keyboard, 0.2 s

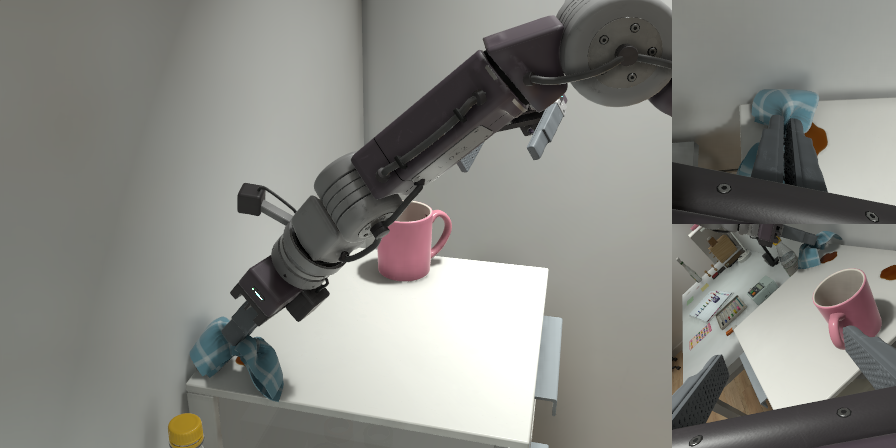R 225 377 1043, -47 38 -79, -72 36 60, 110. L -127 471 742, -53 77 36, 56 0 83, 5. Camera 1410, -1 42 91, 100 3 0

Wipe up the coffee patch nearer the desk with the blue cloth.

L> a4 f21 w1 x1
